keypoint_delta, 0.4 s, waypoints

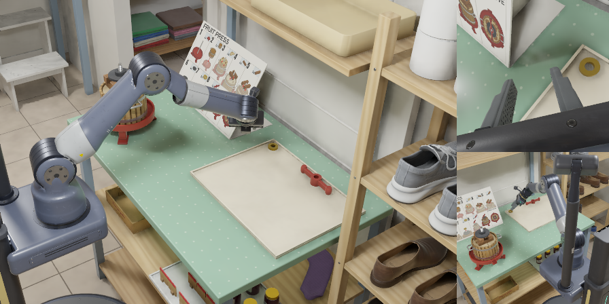R 83 1126 1692, 5 73 68, 100 -2 -5, 44. Base. Camera 2093, 1 59 81, 100 -2 0

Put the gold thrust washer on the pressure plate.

R607547481490496499490496506 B500500500
